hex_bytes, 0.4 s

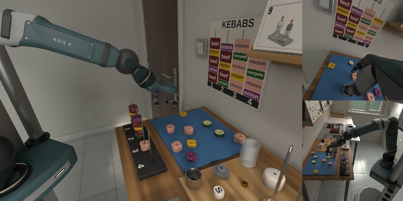R 36 277 560, 2 94 33, 100 1 -9, 28, tips 15 17 125, 15 76 126, 6 43 74. Base. Camera 406, -4 41 91, 100 9 0

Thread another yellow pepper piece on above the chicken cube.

A8DA43B0384B80972DB5D800800800800800800800800800800800800
